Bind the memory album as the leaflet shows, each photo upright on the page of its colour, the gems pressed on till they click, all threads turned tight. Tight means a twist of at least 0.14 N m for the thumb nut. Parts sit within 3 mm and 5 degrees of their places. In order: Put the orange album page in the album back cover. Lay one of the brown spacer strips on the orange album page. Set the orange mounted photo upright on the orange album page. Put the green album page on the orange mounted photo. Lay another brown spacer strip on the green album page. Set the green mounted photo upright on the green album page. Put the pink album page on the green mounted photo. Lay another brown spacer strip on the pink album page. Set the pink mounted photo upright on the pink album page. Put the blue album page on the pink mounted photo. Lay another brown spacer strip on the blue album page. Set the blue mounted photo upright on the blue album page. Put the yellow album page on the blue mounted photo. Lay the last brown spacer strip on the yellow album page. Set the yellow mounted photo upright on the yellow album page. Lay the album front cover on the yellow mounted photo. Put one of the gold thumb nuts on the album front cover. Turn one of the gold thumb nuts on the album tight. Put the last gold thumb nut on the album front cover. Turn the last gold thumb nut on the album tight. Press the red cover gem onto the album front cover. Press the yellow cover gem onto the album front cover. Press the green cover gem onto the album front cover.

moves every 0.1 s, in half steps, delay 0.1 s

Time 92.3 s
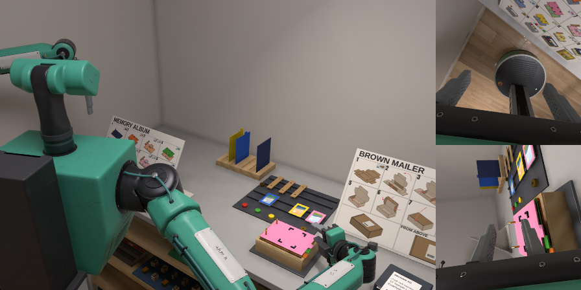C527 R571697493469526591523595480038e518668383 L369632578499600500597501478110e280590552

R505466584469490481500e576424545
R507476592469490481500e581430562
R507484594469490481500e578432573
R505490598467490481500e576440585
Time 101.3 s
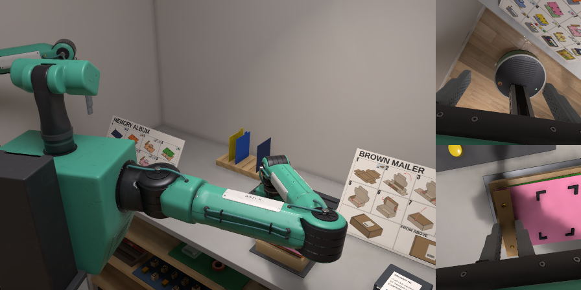C527 R540707511500600499580500440021e552642420 L369632578499600500597501478110e280590552

R498502498
R498502498502502500500
R498504500
R498504498
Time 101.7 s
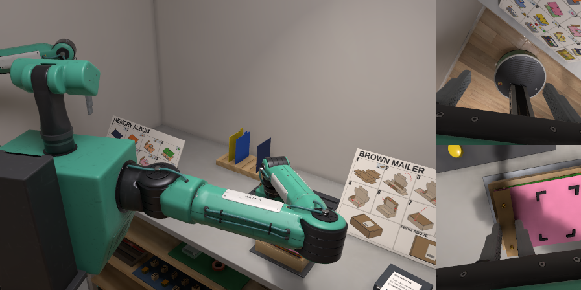C527 R541708511500600501579500439021e552642419 L369632578499600500597501478110e280590552

R498504498
hold
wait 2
R498500498
R500502498
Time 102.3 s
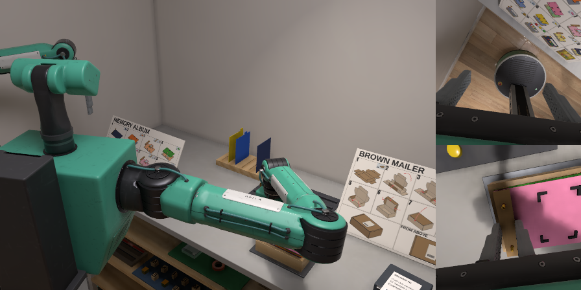C527 R540709511500600501579501439021e552642419 L369632578499600500597501478110e280590552

R500506498
R498508498
R498506500
R498504500500500500510
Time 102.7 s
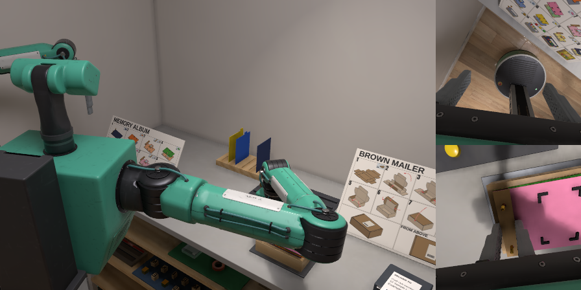C527 R541711511500600501579501439021e552642419 L369632578499600500597501478110e280590552

hold
hold
hold
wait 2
R498488498
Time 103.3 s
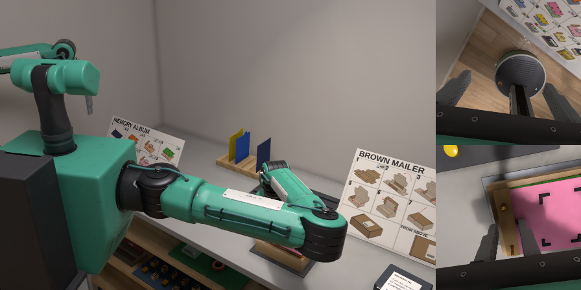C527 R541712511500600501579501439031e552641420 L369632578499600500597501478110e280590552

R500476498500498500540
R507462503500490500540e500508500
R518454509500478500540
R536456521502460500529
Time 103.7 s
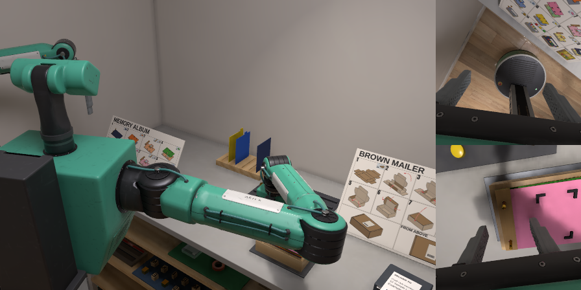C527 R542706512500600501582501443074e552642419 L369632578499600500597501478110e280590552

R551462530502446500500
R565474542502436500500
R573486549502430500500
R577498551502430500500
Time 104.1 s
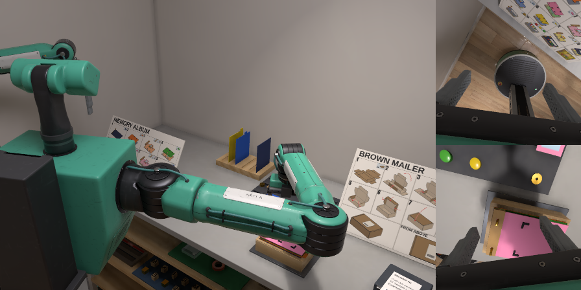C527 R554699520498600502598502481092e554641424 L369632578499600500597501478110e280590552

R577508551504430499500
R577518551504430497500
R575528551504430497500
R572538547504430497500
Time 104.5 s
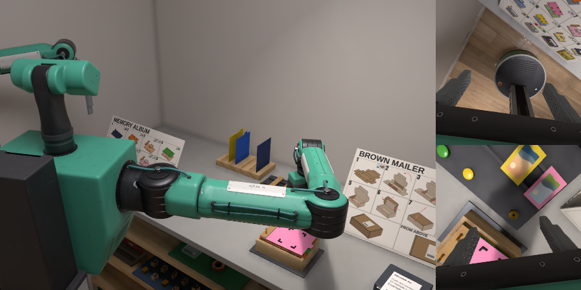C527 R571702531497600503594502533092e557639436 L369632578499600500597501478110e280590552

R568544544504430497500
R556546536504440497500
R543546528502452498500
R525536514502470498500e504496538 Le502500502
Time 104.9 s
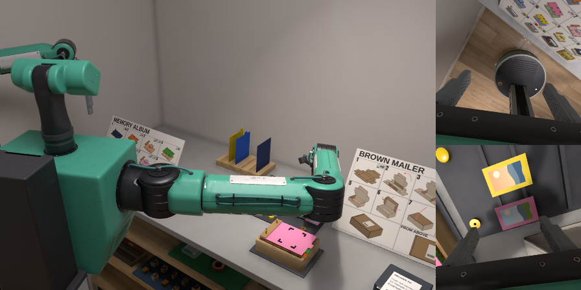C527 R584712540495600503569501572092e559639450 L369632578499600500597501478110e280590552

R509522505502486498500
R502506502
R498502498500500500500
hold
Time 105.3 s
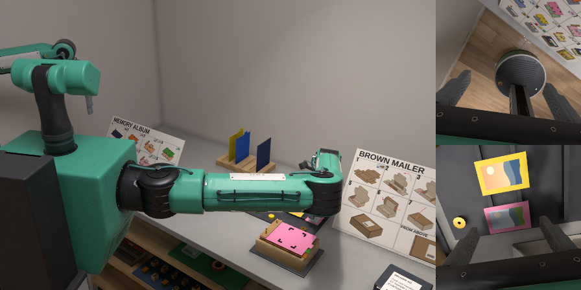C527 R587717542496600503561500579092e560638455 L369632578499600500597501478110e280590552

hold
R498506498500500498496
R496518499497500494500
R496528499495500495500
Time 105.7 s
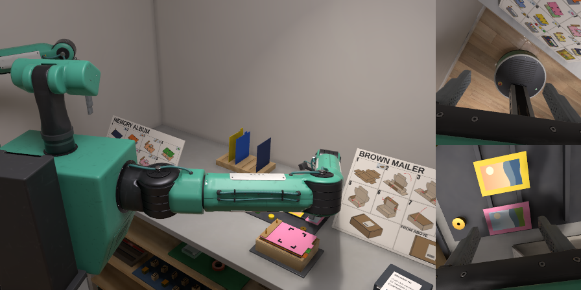C527 R587718542496600503561500579088e560638455 L369632578499600500597501478110e280590552

R496532499495500495500
R496526499
R496514501
R498504498
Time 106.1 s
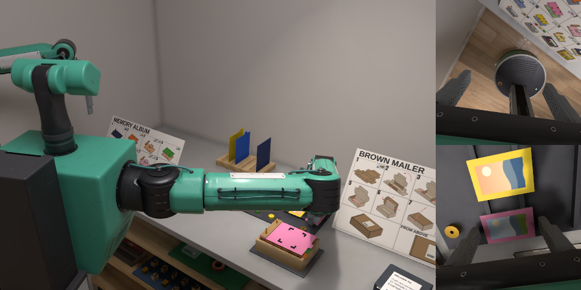C527 R586725542499600500561500579088e560639458 L369632578499600500597501478110e280590552

hold
hold
R498496498500500498479
hold
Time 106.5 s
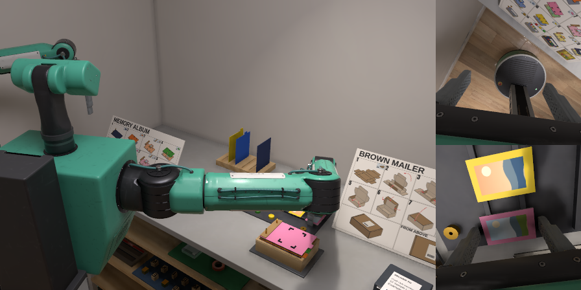C527 R586725542500600500561500579088e560639458 L369632578499600500597501478110e280590552

hold
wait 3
R498488498500500500490
R498478498500504500500
R495466495500520500500
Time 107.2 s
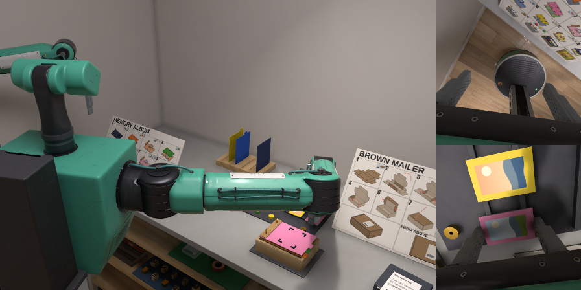C527 R586724542500600500561500579075e560639458 L369632578499600500597501478110e280590552

R493460491500538500500
R488458486500554500500
R484460478500566500500
R479462473500574500500
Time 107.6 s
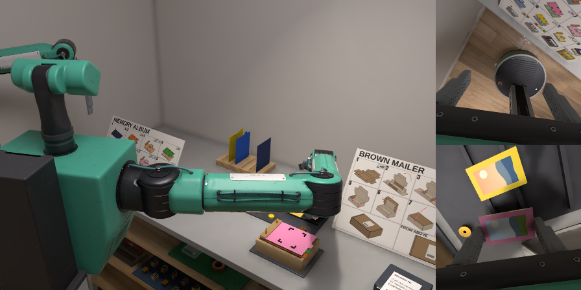C527 R585717540500600500579500561075e560639454 L369632578499600500597501478110e280590552

R475462468500576500500
R467460459500576500500
R462458449500576502500
R456460438500576502500
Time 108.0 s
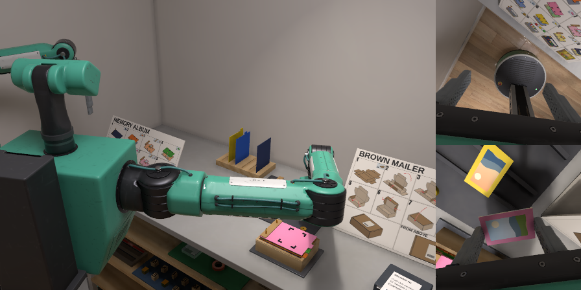C527 R580709534501600500600500510075e559639444 L369632578499600500597501478110e280590552

R451464433500576500500
R447470432498576500500e479516430
R446476430498578502500e476520435
R451484437498576502500e476518439
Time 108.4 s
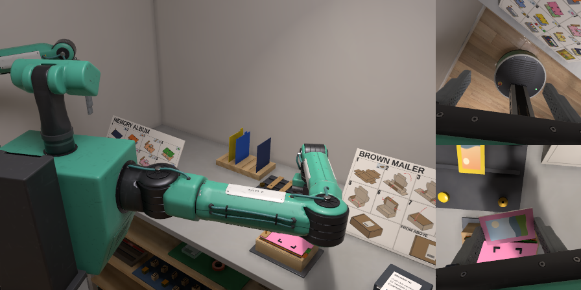C527 R570702520501600500589499454075e555641428 L369632578499600500597501478110e280590552

R457490444500576502500
R464498453500576500500
R470500462498576500500
R475502470498576502500e486510474
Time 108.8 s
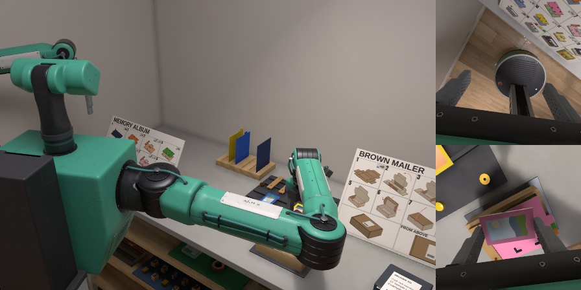C527 R562700508500600500550500414075e550644416 L369632578499600500597501478110e280589552

R480504475500576502500 Le501506504
R485506480500576500500e491504483
R485508482498576500500e494496487
R488508488500574500500e494498491
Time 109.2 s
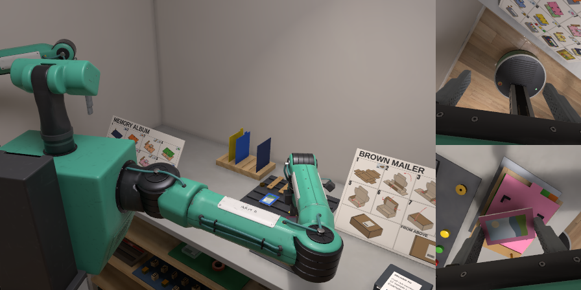C527 R558701502499600499496499400075e547646410 L369632578499600500597501478110e280590552

R491512491500570500500e497500492
R495518493500558500500e497502494
R495524495500542500500
R497522496500522500500
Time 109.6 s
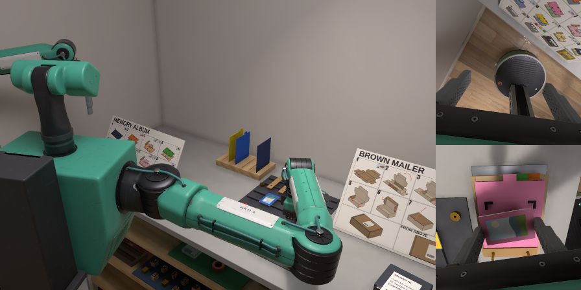C527 R556704500499600499448499415075e546646408 L369632578499600500597501478110e280590552

R497518496
R498508500
hold
R498498498
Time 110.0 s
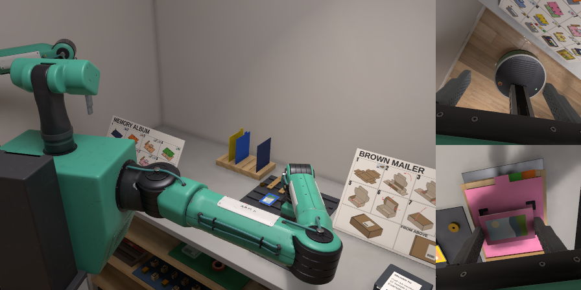C527 R556708500499600499440498420075e546645409 L369632578499600500597501478110e280590552

hold
hold
R498500498500502500500
R497502496
R497506496
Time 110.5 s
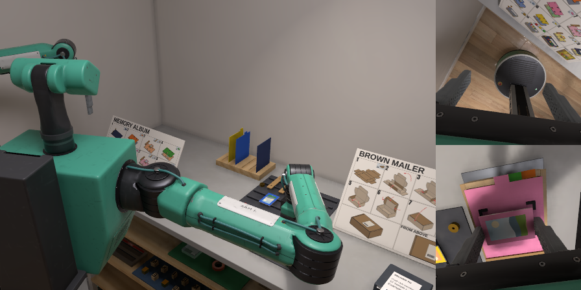C527 R556709500499600499439498421075e546645408 L369632578499600500597501478110e280590552

R497508496
R497506496500502498500
R497504496
hold
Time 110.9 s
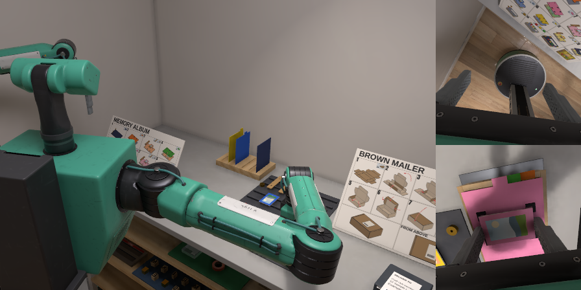C527 R556711499499600499439499421075e546645408 L369632578499600500597501478110e280590552

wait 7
R498500498
hold
R496500499
R496500501
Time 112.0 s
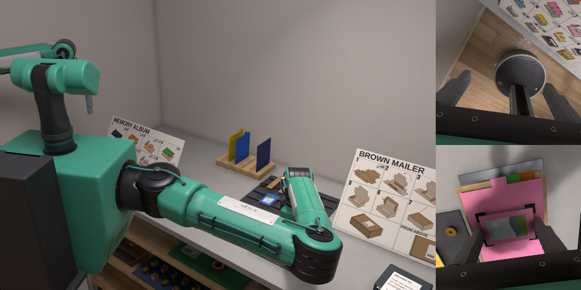C527 R556711499499600499439499421075e546645408 L369632578499600500597501478110e280590552

R498500500
hold
hold
R498498498500500500510
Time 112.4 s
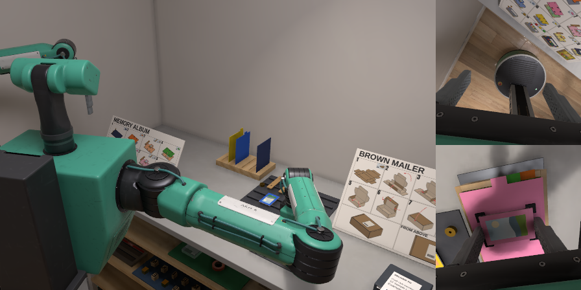C527 R556712499499600499439499421075e546645408 L369632578499600500597501478110e280590552

R498498498500500500508
hold
hold
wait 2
R498488500500498500500
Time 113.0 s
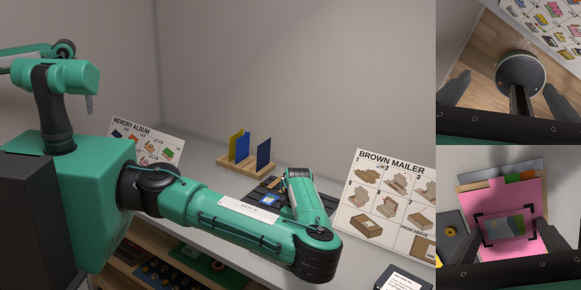C527 R555712499499600499439498421083e546645408 L369632578499600500597501478110e280590552

R495476507500496498460
R490462528501488496460
R486452551501480492460
R483450572500474488500e535494567
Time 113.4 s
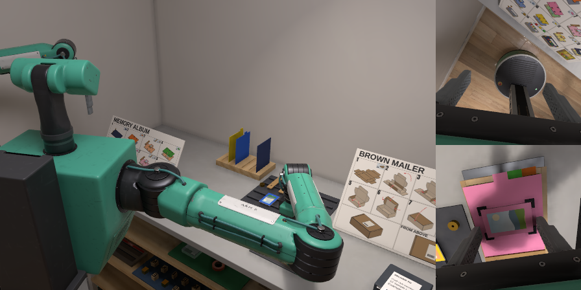C527 R555707502501600499442500419083e547644410 L369632578499600500597501478110e280590552

R479452586502470488500
R477456595502468488460
R477458597502470488478
R477462599502472488500
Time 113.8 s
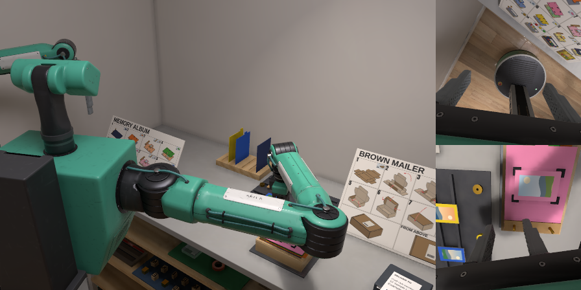C527 R551698520509600501461504408041e555642427 L369632578499600500597501478110e280590552

R477464599502472488500
R476468601502472488500
R476470601502472488500
R476472601504472489500e502472605
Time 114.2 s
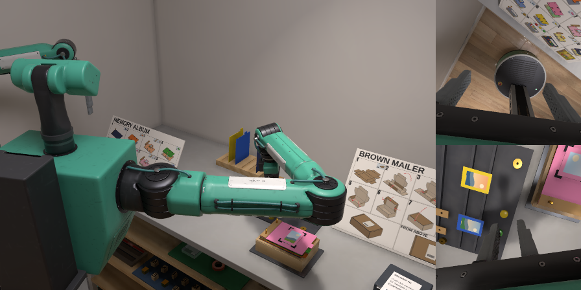C527 R546691541518598505482508402026e559637449 L369632578499600500597501477110e280590552

R476472601504472489500e498468600
R476472601502474488500
R476476601502474488500
R476478603502474489500
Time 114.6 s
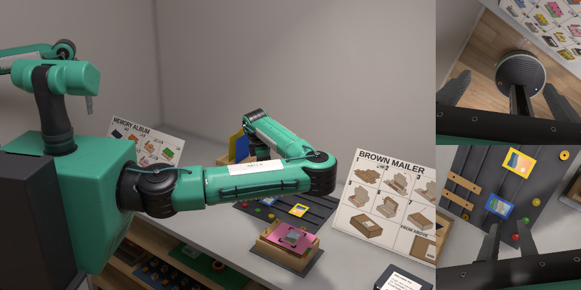C527 R541685564524596510503510401026e559631470 L369632578499600500597501478110e280590552

R478478603502472489500
R476480601504472487500
R476480603504472487500
R476482605504472487500e463480589
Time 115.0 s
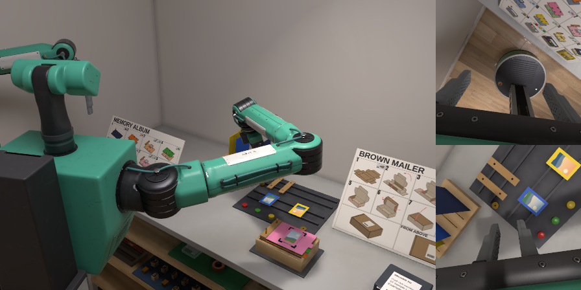C527 R536681586529594517524510403026e554627490 L369632578499600500597501478110e280590552

R476486603502472488500
R474486605504470487500
R476490605504468487500
R476492605504466485500
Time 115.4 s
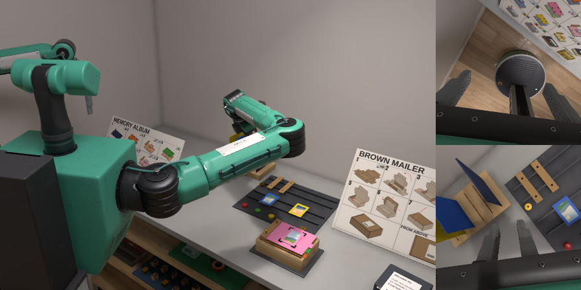C527 R530679609533591525544508411026e546624508 L369632578499600500597501478110e280590552

R476496603504466485500
R474500601504464485500
R477506595504462485500
R482512576504468487500
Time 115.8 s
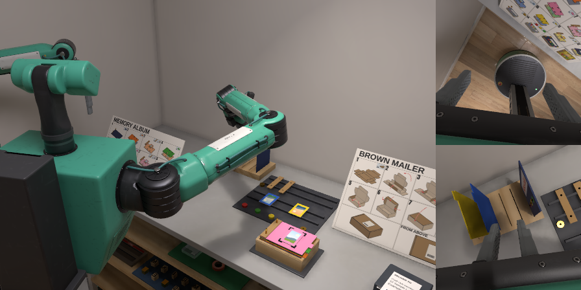C527 R525678632534587535566504425026e535625524 L369632578499600500597501478110e280590552

R489516548504478489500
R495516521503488493500
R499510506
R502504500
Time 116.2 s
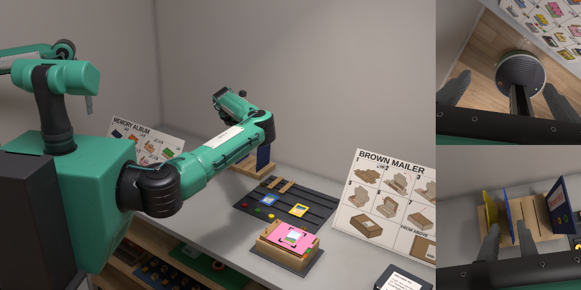C527 R521682644534584542579499438026e528628531 L369632578499600500597501478110e280590552

hold
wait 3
R499498496
hold
hold
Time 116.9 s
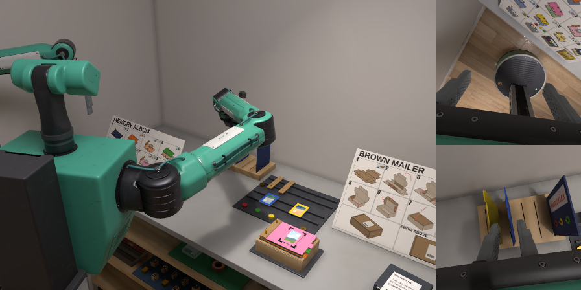C527 R522682644534584543579500438026e528628531 L369632578499600500597501478110e280590552

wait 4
R501498496
hold
hold
hold
R502506502500498500496e493500507
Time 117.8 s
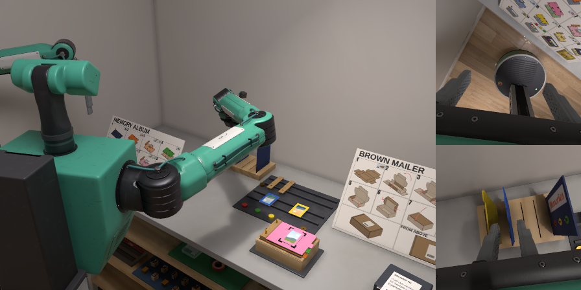C527 R522682644534584543579500438026e529628530 L369632578499600500597501478110e280590552

R507516507500498502500
R512528514
R517538518500500502500
R517538518500500502500
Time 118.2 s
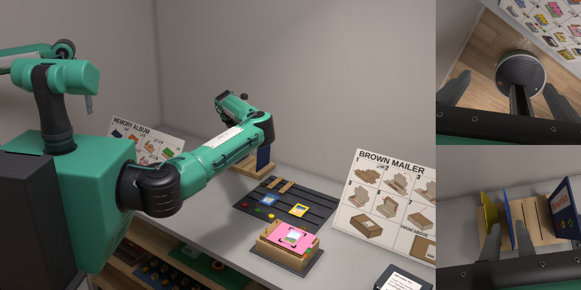C527 R523686646533584543579501439022e528629532 L369632578499600500597501478110e280590552

R513532516
R510522511
R505514505
hold
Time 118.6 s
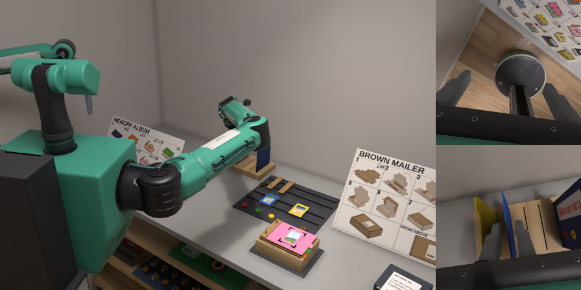C527 R526694650532585543579501439022e525634534 L369632578499600500597501478110e280590552

hold
R500498498500500500478
hold
R500498498
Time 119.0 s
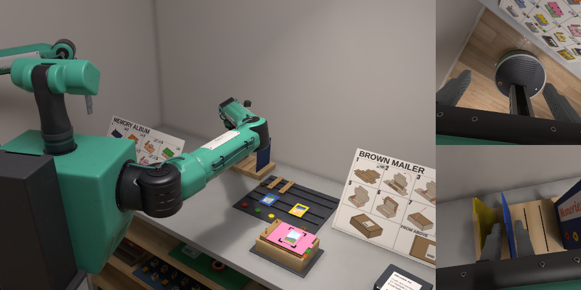C527 R527695650532584543579501439010e524635535 L369632578499600500597501478110e280590552

hold
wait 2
R502488498
R502476498
R499452496
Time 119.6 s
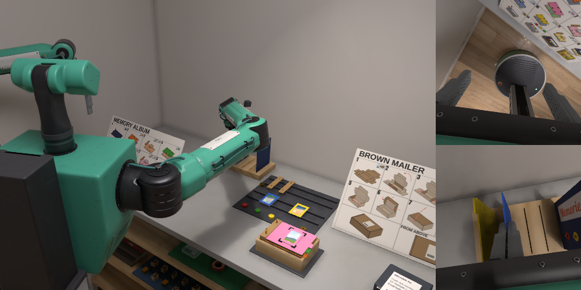C527 R527694650532585543579501439001e524634535 L369632578499600500597501478110e280590552

R499428496
R501406496
R501394496
R500388498
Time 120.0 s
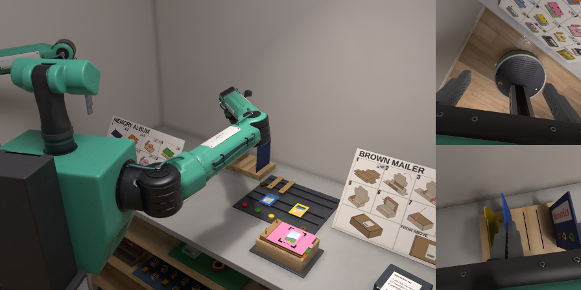C527 R527680650532584543579501439001e525628534 L369632578499600500597501478110e280590552

R499390496
R501400484503500504500
R507412467507500509500
R515438439515500516500e559480436
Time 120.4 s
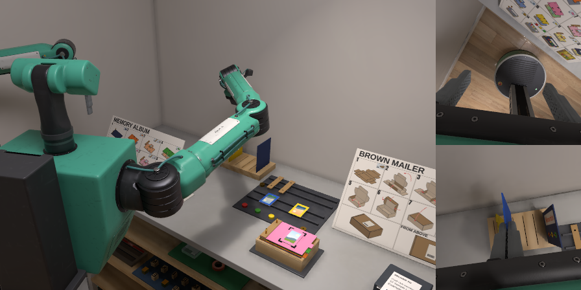C527 R527658649531584544579502439001e524619533 L369632578499600500597501478110e280590552

R519462416520500523500e582496406
R523482401521500527500
R522494395523500529500
R522504395523500529500
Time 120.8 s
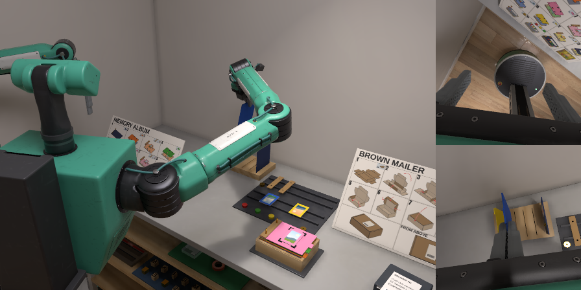C527 R531648633519582554577522440001e541617514 L369632578499600500597501478110e280590552

R522510395521500527500
R522514395521500527500
R522518395520498527500
R522520395518498525500
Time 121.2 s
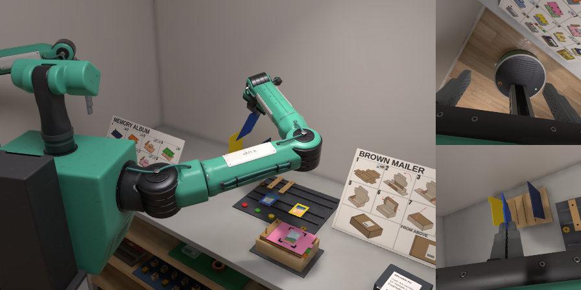C527 R536650612503574567570546445001e555627486 L369632578499600500597501478110e280590552

R522522395518500523500
R522524397518500523500
R522526397518498523500
R524528397518498522500
